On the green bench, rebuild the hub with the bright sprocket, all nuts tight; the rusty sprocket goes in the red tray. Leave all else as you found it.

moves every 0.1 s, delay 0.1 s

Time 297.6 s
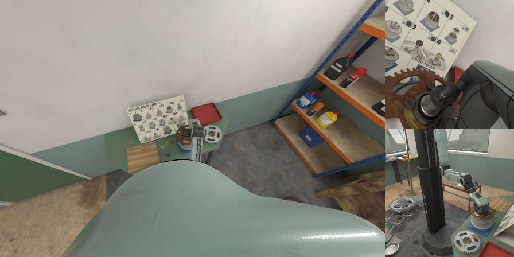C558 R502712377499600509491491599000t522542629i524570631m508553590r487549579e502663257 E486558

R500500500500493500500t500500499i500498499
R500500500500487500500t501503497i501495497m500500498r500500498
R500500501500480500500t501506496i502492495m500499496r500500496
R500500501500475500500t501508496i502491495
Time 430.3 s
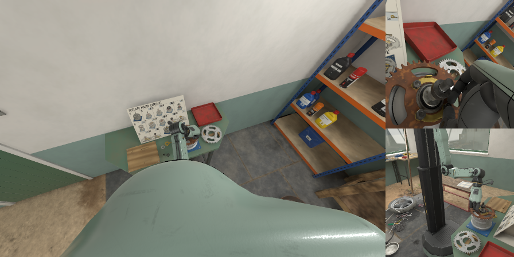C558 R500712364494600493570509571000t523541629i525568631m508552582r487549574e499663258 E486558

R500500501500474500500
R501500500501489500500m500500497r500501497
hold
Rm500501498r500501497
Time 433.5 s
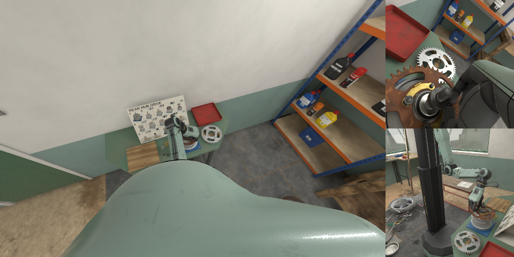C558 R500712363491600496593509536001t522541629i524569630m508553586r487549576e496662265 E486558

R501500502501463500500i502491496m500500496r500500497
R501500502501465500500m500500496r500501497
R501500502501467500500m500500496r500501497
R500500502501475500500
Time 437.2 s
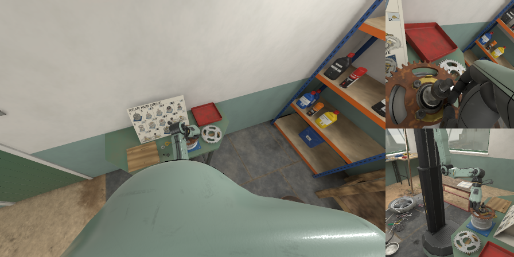C558 R500712364494600493569509572000t522541629i524568631m508552581r487549572e499663257 E486558

R501500501500476500500m500500497r500501497
R501500501501490501500
Rm500501498r500501498
hold
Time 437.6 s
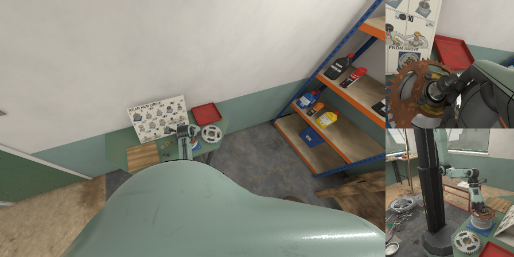C558 R500712364496600492546509589000t522541629i525568631m508552577r487550568e500663255 E486558

Ri501492495m500501499r500502499
R501500500500500500500t500505498i500496498r500501500
R501498500t500499500i501500500m500499501r500499501
R501498500500509500500i500501500m500499501
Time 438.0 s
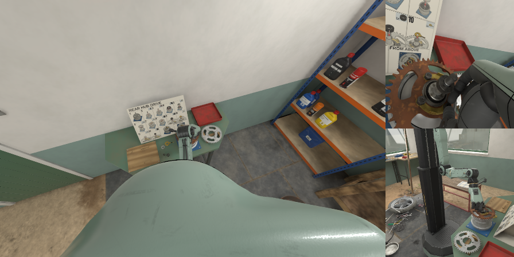C558 R501711364496600492545508589001t522541629i525568631m508553576r487551568e500663254 E486558

R500497499500523500500r500499500
R499498499500531500500t500499500i500502500m500500501r500500501
R499499499499534500500t500497500i499505500m500499506r500499505
R499500499499537500500t500499500m500500507r500499507
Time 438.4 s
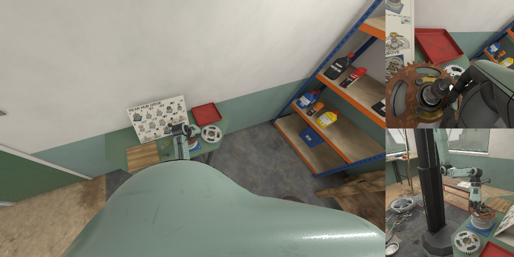C558 R500710364493600495578509562003t522539629i525571631m508552579r487550570e498663260 E486558

R499501499500538500500m500500507r500499507
R499502498500539500500m499501506r500499506
R499503498499541500500m499500505
R498503499499537500500
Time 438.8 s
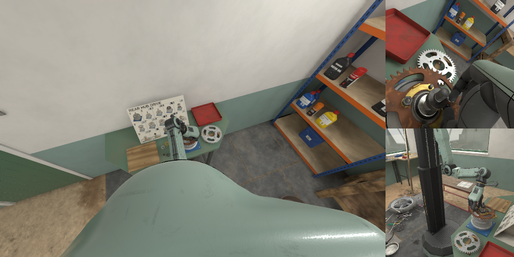C558 R500711363491600500599509507005t522539629i524574631m508552588r487548579e494660273 E486558

R499501500499521500500m500500502r500500501
R500500500
hold
R500500499499500500500
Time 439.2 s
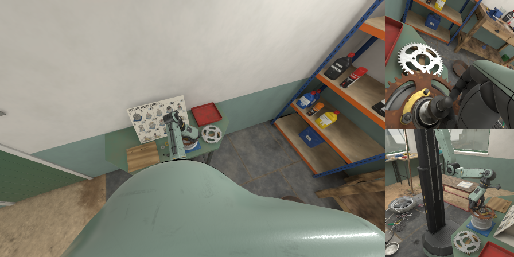C558 R500712363491600502599509489005t522539629i524574631m508552589r487548579e493658277 E486558

hold
hold
R500500501500499500500t500503499i501497499
R500500500t500505499i501494499
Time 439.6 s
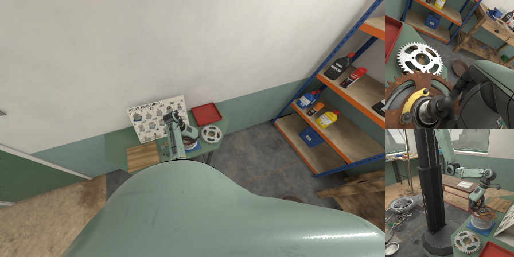C558 R500712363491600501599509489004t522539629i524574631m508552589r487548579e493658278 E486558

R500500499500498500500
R500500499500497500500t500499500i500495500
R501500500500493500500t500500499i500499499
R501500501500486500500t500504498i500496498m500500498r500501498
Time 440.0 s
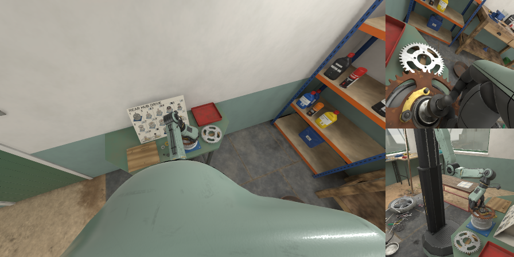C558 R500712363491600500600509495001t522540629i524569631m508552589r487548579e493658276 E486558

R501500501500474500500t501508496i501494496m500500496r500500496
R501500501500463500500t501509496i501493496
R501500501501461500500t501510496i501492496m500500496r500500497
R501500501501462500500m500500496r500500497
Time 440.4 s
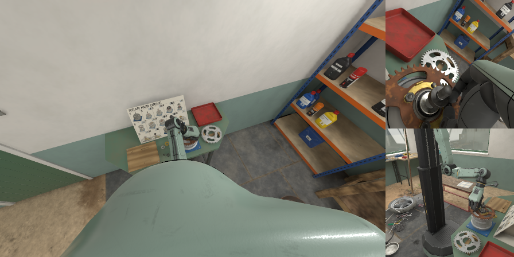C558 R500712364492600496590509543001t523541629i524569630m508552585r487548575e496662265 E486558

R501500501501463500500m500500496r500500497
R501500501500465500500m500500496r500501497
R501500502500467500500m500500496r500501497
R501500501501475501500
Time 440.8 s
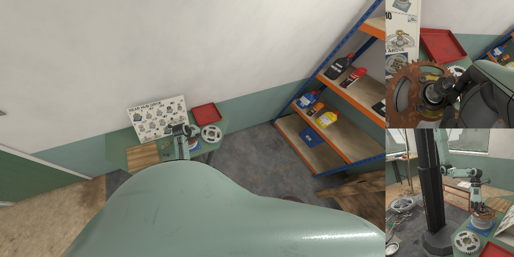C558 R500712364496600492555509583000t523541629i524569631m508552580r487549571e499663256 E486558

R501500501501488501500m500501497r500501497
hold
hold
R501499500t500507496i501494497m500501499r500501499
R501498500500503500500t500502499i500498499m501500500r500500501
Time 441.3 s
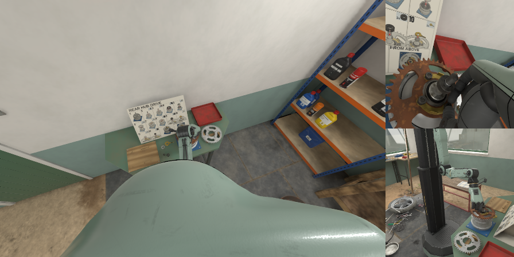C558 R500712364496600492545509589001t523541629i524569631m508553577r487550568e500663255 E486558

R501497500500514500500t500499500i500501500m500499501
R501497499500527500500m500499501
R500498499500533500500t500499500i500502500
R499500499500536500500t500497500i500504500m500500505r500499504
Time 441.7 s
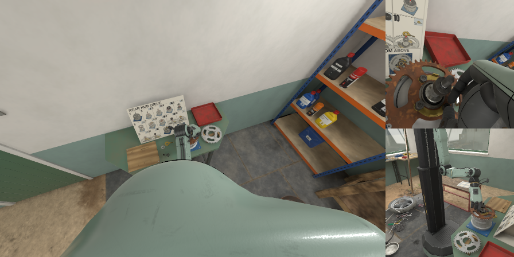C558 R500711364494600494568509573002t523540629i524569631m508553577r487550569e498663259 E486558

R499500499500537500500t500499500m500500507r500499506
R499501499499539500500i499503500m500500507r500499507
R499502499499541500500m500500507r500499506
R498503499499541500500
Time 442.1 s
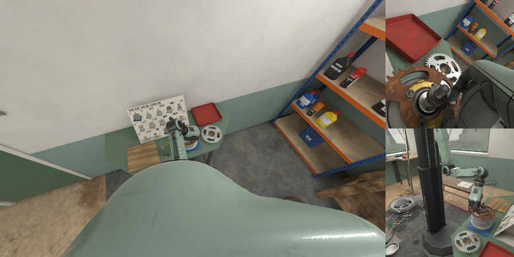C558 R500711363491600498597509524005t523539629i524573631m508553585r487549576e494660271 E486558

R498502499499531500500r500500502
R499500500499514499500r500500501
Rm500500501
hold
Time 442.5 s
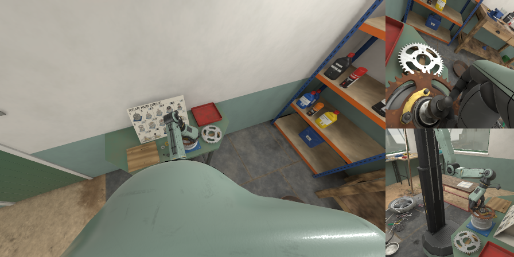C558 R500712363492600501599508489005t523539629i524574631m508553589r487548579e493658277 E486558

R500500499
hold
Rt499502499i500498500
Rt500505499i501495500
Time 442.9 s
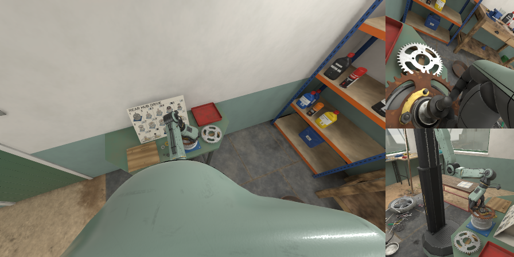C558 R500712363492600501599508489005t523539629i524574631m508552589r487548579e493658278 E486558

R500500500500499500500
R500500500500498500500t500499500i501495500
R501500500500497500500i500495500
R501500500500492501500t500501499i500498499
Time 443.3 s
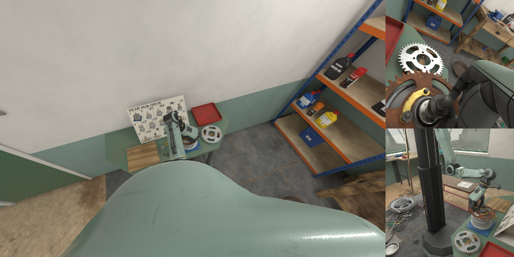C558 R500712363492600501599508491001t522541629i525569631m508552589r487548579e493658277 E486558

R500500500500485501500t501506498i501496497m500500497r500500497
R500500501500473500500t501509496i502493495m500500496r500500496
R501500501501463500500t501509496
R502500501501461500500t501510496i501491496m500500496r500500497
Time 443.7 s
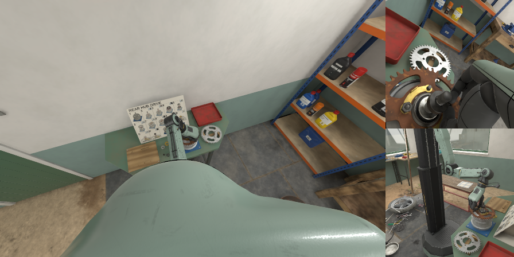C558 R500712363491600497597509523000t522541629i525568631m508553586r487548576e495661268 E486558

R501500502500462500500m500500496r500500497
R501500502500464500500m500500496r500500497
R501501502501465500500t501510495m500500496r500501497
R501501501501467500500m500500496r500501497
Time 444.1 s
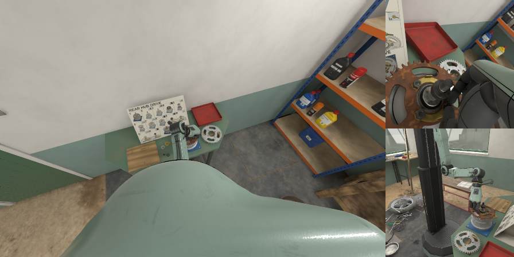C558 R500712364494600493569509572001t523541630i524568631m508553581r487548573e499663258 E486558

R501500501501476500500
Rm500501497r500501497
hold
R501501500500500500500
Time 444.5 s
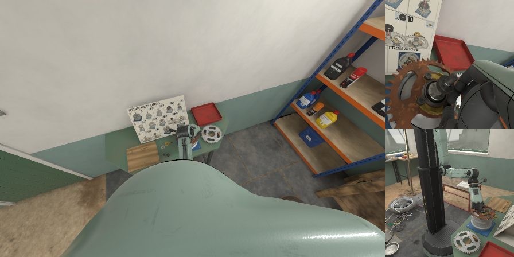C558 R500711364496600492546508588001t523540630i524568631m508553577r487550569e500663254 E486558

Rm500501499r500502499
Rt500510495i502492496
R501500500t500505498i501496498r499500500
R501498500t500499500i499500500m500499501r500498501
